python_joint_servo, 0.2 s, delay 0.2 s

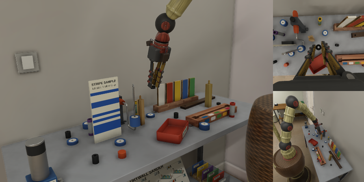R joints -22 23 -3 121 -25 24 -129, 586 176 217, 33 -6 -94, -13 -99 1, 23. Torso joints 295. Camera -116 905 442, 72 -64 -25, -67 -74 -4
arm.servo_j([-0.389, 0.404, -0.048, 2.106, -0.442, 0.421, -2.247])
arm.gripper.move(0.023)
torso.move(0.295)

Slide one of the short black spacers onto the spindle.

arm.servo_j([-0.505, 0.403, -0.085, 2.016, -0.315, 0.527, -2.410])
arm.gripper.move(0.017)
